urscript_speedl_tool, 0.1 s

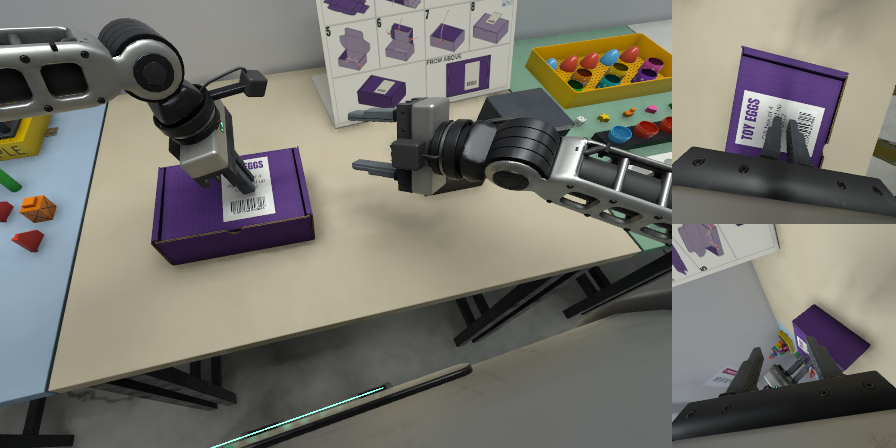R 35 337 358, -77 38 51, 11 87 -49, 60. L -137 386 324, 25 97 9, 21 3 -98, 9. Base. Head -17 57. Camera 477, 0 84 54, 100 0 0

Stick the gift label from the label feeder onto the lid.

speedl(in_tool([0.000, 0.000, 0.000, 0.00, 0.00, 0.00]), a=5) # right
rq_move(116) # right
speedl(in_tool([-0.005, 0.130, 0.009, 0.00, 0.00, 0.00]), a=5) # left
rq_move(233) # left
set_base([0.000, 0.000, 0.00])
set_head([0.00, 0.00])
